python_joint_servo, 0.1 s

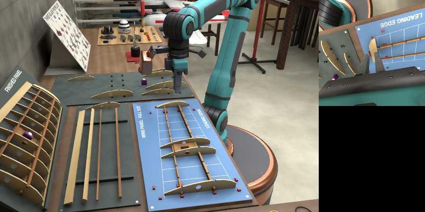R joints -43 -28 126 1 82 45, 288 214 68, -1 1 -100, 4 100 1, 16. Camera 536 1162 538, -16 -86 -49, -98 19 0
arm.servo_j([-0.747, -0.486, 2.199, 0.013, 1.427, 0.787])
arm.gripper.move(0.016)

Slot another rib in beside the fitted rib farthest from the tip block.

arm.servo_j([-0.592, -0.567, 2.239, 0.003, 1.470, 0.634])
